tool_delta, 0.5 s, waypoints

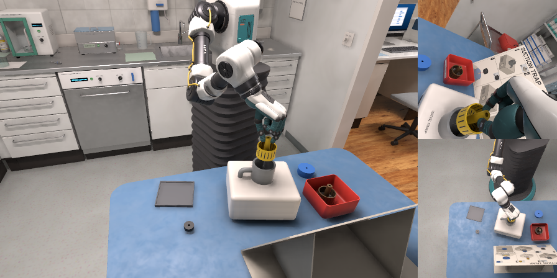R 170 380 587, 0 99 -11, 95 -4 -32, 2, tips 16 36 124, 16 61 125, 7 46 63, -10 42 56, -22 42 51. Base. Camera 623, 1 55 84, 100 -2 0

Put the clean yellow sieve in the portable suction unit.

R504499540500500500498t501511496i501490497m500499501r500500500l501499500 B500500500
